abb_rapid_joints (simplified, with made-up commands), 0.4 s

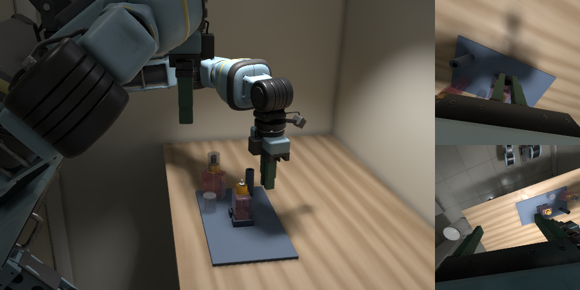R joints 161 44 -86 106 -52 110 -110, 393 -204 1155, 0 0 -100, 0 100 0, 110. L joints 127 10 -93 73 96 -90 -101, 571 19 898, 0 0 -100, 28 -96 0, 14. Torso joints 344. Camera 407 -935 1379, 5 93 -38, 100 -5 0
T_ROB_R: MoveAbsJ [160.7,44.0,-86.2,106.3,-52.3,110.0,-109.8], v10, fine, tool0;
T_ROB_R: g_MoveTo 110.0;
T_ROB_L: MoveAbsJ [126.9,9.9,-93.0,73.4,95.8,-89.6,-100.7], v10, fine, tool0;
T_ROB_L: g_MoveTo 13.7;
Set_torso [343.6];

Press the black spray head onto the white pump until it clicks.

T_ROB_R: MoveAbsJ [160.5,44.0,-86.3,106.5,-52.4,109.8,-109.8], v10, fine, tool0;
T_ROB_L: MoveAbsJ [128.4,11.2,-89.5,80.4,96.6,-93.3,-132.5], v150, fine, tool0;
T_ROB_L: g_MoveTo 0.3;
Set_torso [345.5];
